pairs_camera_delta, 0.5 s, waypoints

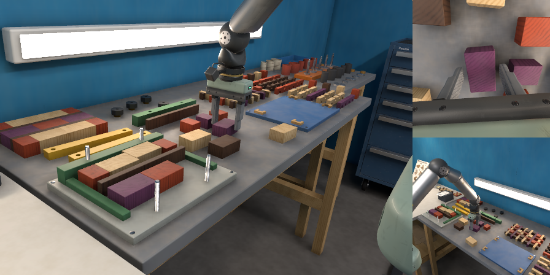R 53 -41 945, -7 92 38, -86 -25 45, 58. Base. Camera 351, 7 -92 -38

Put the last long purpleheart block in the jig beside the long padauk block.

position x=+0 y=+4 z=+2 rotation rx=-0.4 ry=+0.0 rz=+0.3
